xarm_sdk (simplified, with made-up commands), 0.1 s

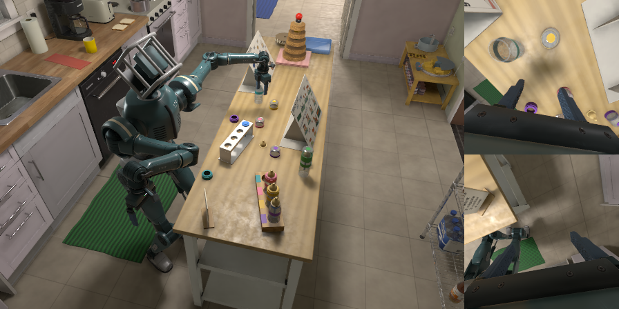R 350 -395 254, 0 -1 -100, 16 -99 1, 110. L 205 715 161, 0 0 -100, 90 -44 0, 68. Base. Camera 1091 -897 1297, -42 61 -67, 83 56 0
right.set_servo_cartesian([349.5, -394.6, 254.0, 179.5, 0.0, 9.5])
right.set_gripper_position(850)
left.set_servo_cartesian([204.7, 714.9, 161.4, 179.7, 0.2, 63.9])
left.set_gripper_position(524)
base.move(0.0, 0.0, 0.0)

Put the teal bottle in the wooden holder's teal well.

right.set_servo_cartesian([349.5, -394.6, 253.8, 179.5, 0.0, 9.5])
left.set_servo_cartesian([173.9, 757.9, 157.4, 180.1, -0.1, 71.4])
base.move(0.0, -0.1, 0.0)
